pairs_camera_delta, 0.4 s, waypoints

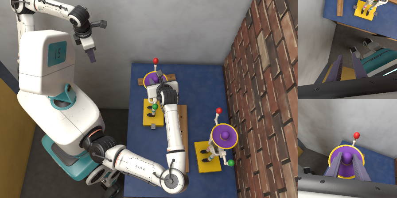R 32 -88 1248, -17 -33 93, 97 -20 11, 34. L -265 -195 1227, -1 45 89, 39 83 -41, 30. Base. Camera 1474, 1 -44 -90

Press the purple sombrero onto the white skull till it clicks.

R: position x=+0 y=+1 z=+3 grip=-34 | L: position x=+0 y=+0 z=+0 | base forward=+0 left=+0 turn_left=+0.0
